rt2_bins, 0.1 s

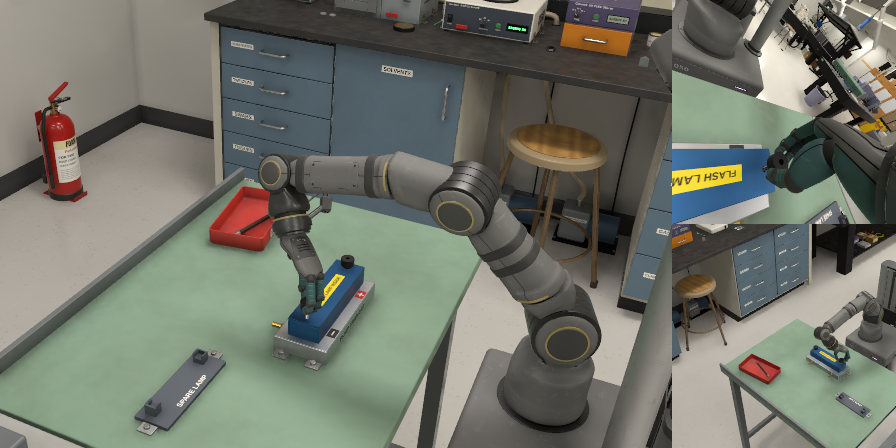R 455 81 100, 0 0 -100, -71 70 0, 17, tips 13 25 104, 18 55 105, 3 54 105. Base. Camera 43 1015 842, 32 -80 -50, -92 -40 5

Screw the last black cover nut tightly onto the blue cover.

0 128 127 125 128 128 128 248 128 128 128 128 128 128 128 128 128 128 128 128
